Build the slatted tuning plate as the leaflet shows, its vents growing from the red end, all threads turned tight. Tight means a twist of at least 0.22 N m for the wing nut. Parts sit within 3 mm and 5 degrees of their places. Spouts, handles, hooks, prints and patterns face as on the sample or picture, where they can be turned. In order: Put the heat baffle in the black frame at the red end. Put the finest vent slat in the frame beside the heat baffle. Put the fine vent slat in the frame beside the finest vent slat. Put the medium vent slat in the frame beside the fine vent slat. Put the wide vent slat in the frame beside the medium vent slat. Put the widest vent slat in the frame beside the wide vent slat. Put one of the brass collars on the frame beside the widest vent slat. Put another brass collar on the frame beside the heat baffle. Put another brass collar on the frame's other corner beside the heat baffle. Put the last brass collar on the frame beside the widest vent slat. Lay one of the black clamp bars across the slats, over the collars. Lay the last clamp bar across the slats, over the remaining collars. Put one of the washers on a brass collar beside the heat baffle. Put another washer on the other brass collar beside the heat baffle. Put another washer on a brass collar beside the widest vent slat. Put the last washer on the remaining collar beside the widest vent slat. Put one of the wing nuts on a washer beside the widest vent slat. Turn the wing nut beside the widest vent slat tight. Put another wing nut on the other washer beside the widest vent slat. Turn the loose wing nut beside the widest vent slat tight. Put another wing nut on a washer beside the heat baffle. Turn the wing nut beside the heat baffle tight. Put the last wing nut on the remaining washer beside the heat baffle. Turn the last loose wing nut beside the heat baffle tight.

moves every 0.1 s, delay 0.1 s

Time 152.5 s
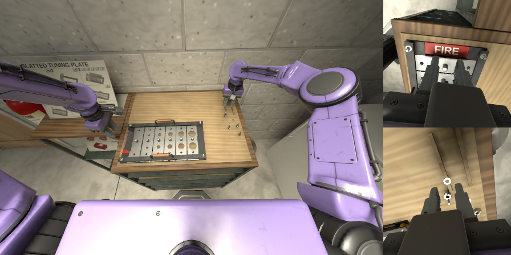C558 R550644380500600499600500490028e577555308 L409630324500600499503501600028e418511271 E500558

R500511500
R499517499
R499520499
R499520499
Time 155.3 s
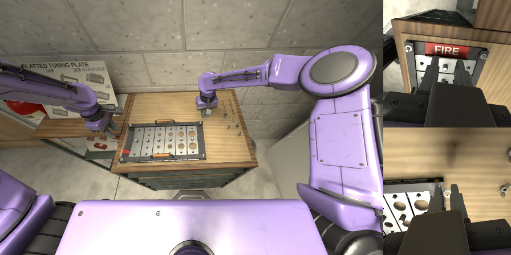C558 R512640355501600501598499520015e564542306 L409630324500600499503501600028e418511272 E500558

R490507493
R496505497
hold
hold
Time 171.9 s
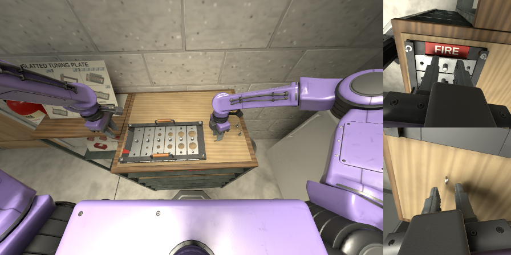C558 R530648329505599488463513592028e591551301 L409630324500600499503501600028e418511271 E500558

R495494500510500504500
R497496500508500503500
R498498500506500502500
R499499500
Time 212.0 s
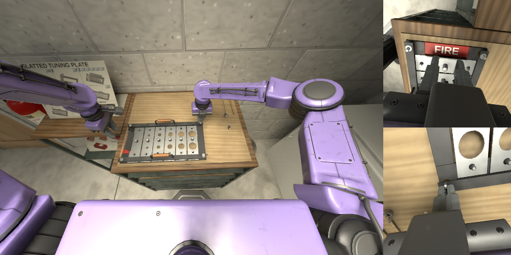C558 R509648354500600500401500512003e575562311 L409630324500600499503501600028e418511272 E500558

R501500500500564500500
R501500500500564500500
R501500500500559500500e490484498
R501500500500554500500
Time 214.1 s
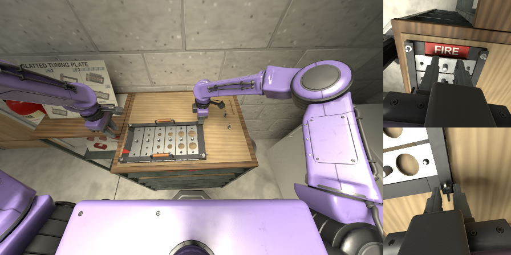C558 R510646353500600500496500600022e568550309 L409630324500600499503501600028e418511271 E500558

R500466499
R500466499
R500472500e504489495
R500484500
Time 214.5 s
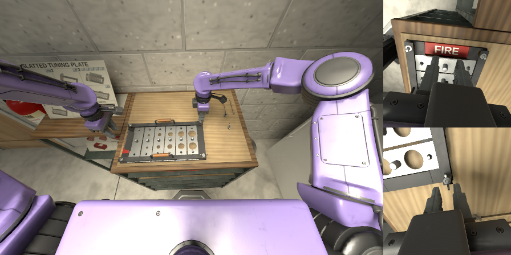C558 R510637353500600500496500600022e569545307 L409630324500600499503501600028e418511271 E500558

hold
hold
hold
hold
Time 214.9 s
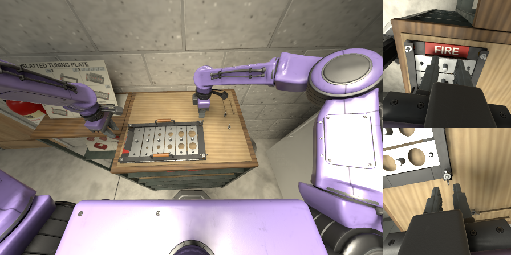C558 R510633353500600500496500600022e570544306 L409630324500600499503501600028e418511271 E500558

B500500503
B500500511
B500500523
R499500500 L499500499 B500500537
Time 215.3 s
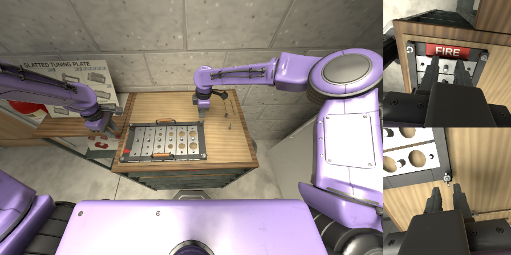C558 R509633353500600500496500600022e570544306 L408630324500600499503501600028e418511271 E500558

B500500549
R497499499 B500500560
L498500499 B500500568
B500500575
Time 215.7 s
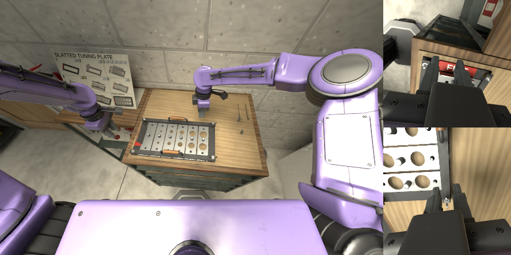C558 R509633353500600499496501600022e570544306 L408630324500600499503501600028e418511271 E500558

R499500500 B500500580
B500500583
B500500584
B500500583
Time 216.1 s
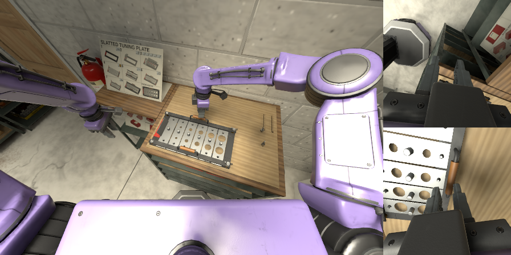C558 R509633353500600499496501600022e570544306 L408630324500600499503501600028e418511271 E500558

B500500580
B500500575
B500500567
B500500558
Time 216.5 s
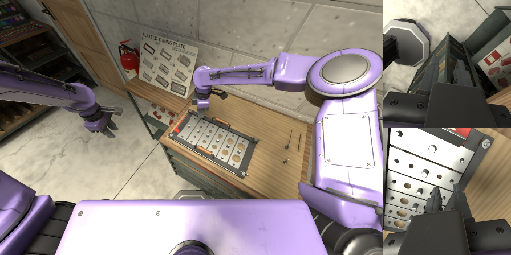C558 R509633353500600499496501600022e572544304 L408630324500600499503501600028e419511273 E500558

R502500500 B500500547
B500500535
B500500522
R502500500 L502500501 B500500510
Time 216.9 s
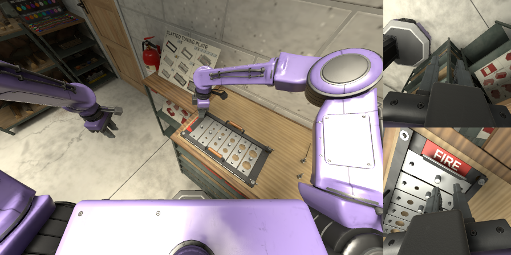C558 R509633353500600500496500600022e570544306 L408630324500600500503500600028e418511271 E500558

hold
R502500500 L502500501
hold
hold
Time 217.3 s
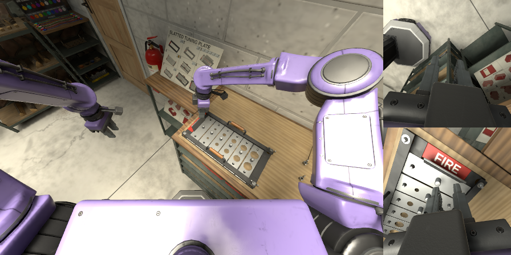C558 R509633353500600500496500600022e570544306 L409630324500600499503501600028e418511271 E500558

hold
R505500498500503500506
R511501495500506500500
R520502491500511500500
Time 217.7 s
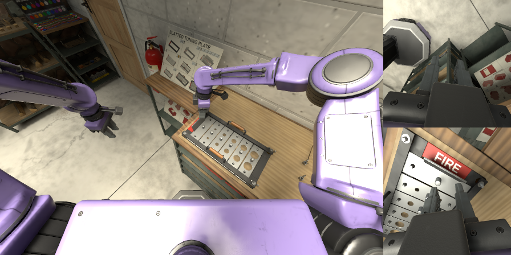C558 R511633353500600500499500600028e572543305 L409630324500600499503501600028e419511271 E500558

R527502487500515500500
R534502485500519500500
R538502483500521500500
R540503482500523500500e529488482
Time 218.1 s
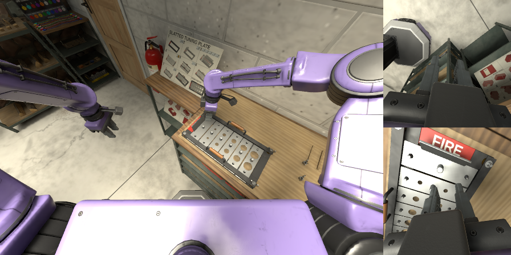C558 R522634348500600500520500598028e579539301 L409630324500600499503501600028e418511271 E500558

R541503481500523500500e529489481
R541503481499523500500e528490480
R541503481499523500500e526489479
R541503482499523499500e525491478
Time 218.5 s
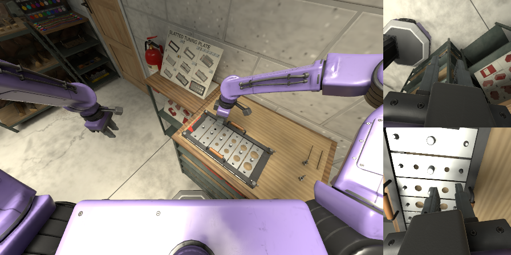C558 R536635341499600500547500589028e589535294 L409630324500600499503501600028e418511271 E500558

R541503482500523499500
R540503482500523499500
R541503482500523500500
R541503481499523500500
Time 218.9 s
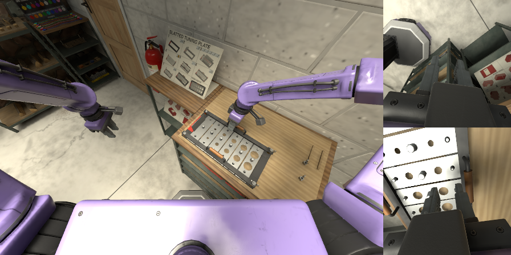C558 R551636335499600500570500572028e598532285 L409630324500600499503501600028e418511271 E500558

R541503482499522500500
R540503482499522499500e521496474
R541503482500523499500
R541503481500523499500
